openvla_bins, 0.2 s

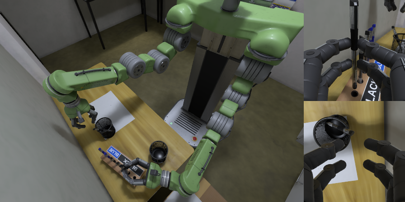R -307 93 695, 0 59 80, -84 43 -32, 28, tips 18 -22 147, 18 22 147, -18 22 146, -18 -21 146. L -108 288 616, -98 -15 16, 21 -79 58, 5, tips 18 10 145, 18 -11 146, -18 -9 146, -18 11 146. Base. Camera 805, -4 -58 -82

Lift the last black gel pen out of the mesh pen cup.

128 127 129 129 129 128 57 128 128 128 128 128 128 128 128 128 128 128 128 127 130 130 130 129 128 0 128 128 128 128 128 128 128 128 128 128 128 128 128 128 128
